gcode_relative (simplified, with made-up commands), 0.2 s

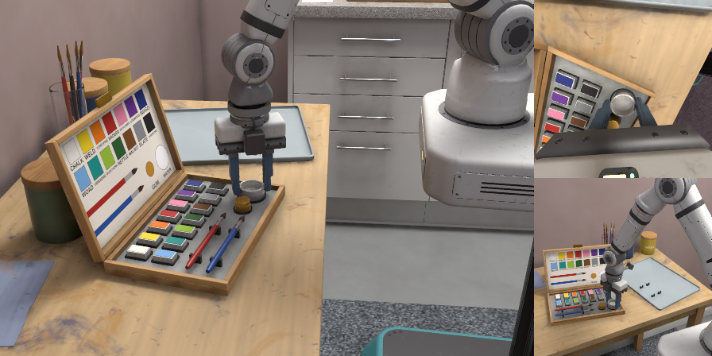R 461 233 35, 0 -1 -100, -92 -39 0, 43. Base. Camera 256 1203 562, 16 -87 -46, -98 -18 -1

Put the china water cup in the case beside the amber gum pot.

G91 G1 X0.6 Y0.0 Z-2.9 A0.0 B0.0 C0.0 S37.6
